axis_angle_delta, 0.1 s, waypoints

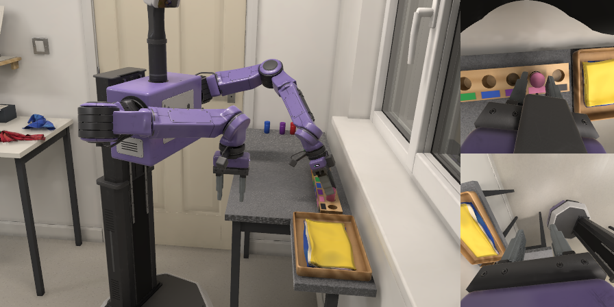R 446 -239 972, 0 0 -100, -94 -33 0, 50. L 639 159 870, 44 4 -90, 10 -99 0, 39. Base. Camera 909 -1235 1515, -40 85 -36, 90 43 2

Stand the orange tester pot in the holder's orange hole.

right position: 0.0 0.0 0.0; rotation: 0.28 -0.95 0.13 0.5
left position: -5.4 4.1 3.7; rotation: 1.00 0.07 0.07 0.3
base: 0.0 0.0 0.0
